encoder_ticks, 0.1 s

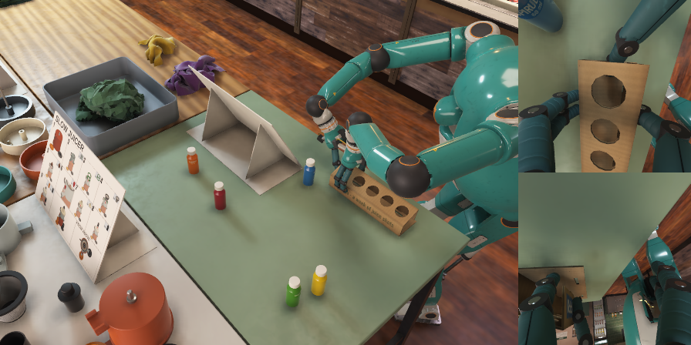R joints 92 23 -75 62 -63 88 -7, 409 57 24, -61 23 -76, -45 -89 9, 126, tips 0 -74 146, 12 74 147, -12 74 147. L joints 93 65 -82 118 -93 73 -54, 411 158 44, -5 -6 -100, -61 -79 8, 62, tips 0 39 145, 12 -40 147, -12 -40 147. Torso joints 431. Base. Camera 509 1200 1052, 13 -70 -70, -98 -19 1
3093,2304,1195,2752,1331,3054,1973,126,0,-74,146,12,74,147,-12,74,147,3111,2790,1114,3393,991,2883,1436,62,0,39,145,12,-40,147,-12,-40,147,431,0,0,2048

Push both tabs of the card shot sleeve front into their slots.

3096,2294,1186,2732,1329,3065,1986,126,0,-70,148,12,74,147,-12,74,147,3112,2790,1115,3394,994,2882,1434,51,0,38,145,12,-36,147,-12,-35,147,431,0,0,2048
